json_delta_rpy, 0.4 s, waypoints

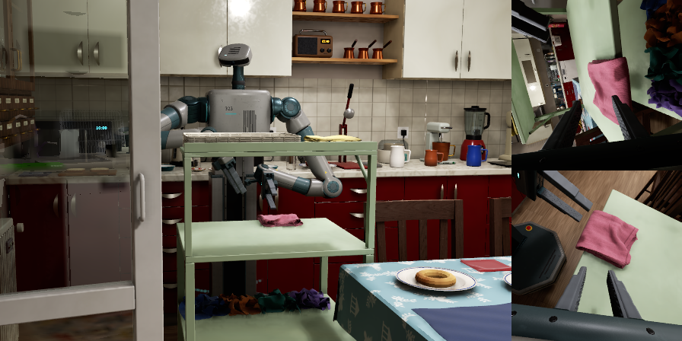R 479 -64 938, -1 51 -86, 97 23 12, 40. L 385 99 875, 94 -1 -35, -35 1 -94, 58. Base. Camera 2793 -467 1301, -97 20 -12, 20 98 1

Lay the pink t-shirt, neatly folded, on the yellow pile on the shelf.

{"right": {"position": {"x": 0.0, "y": 0.2, "z": 0.0}}, "left": {"position": {"x": 6.4, "y": 0.6, "z": -52.0}, "rotation": {"roll": -0.1, "pitch": -0.4, "yaw": 0.0}}, "base": {"forward": 0.0, "left": 0.1, "turn_left": 0.0}}
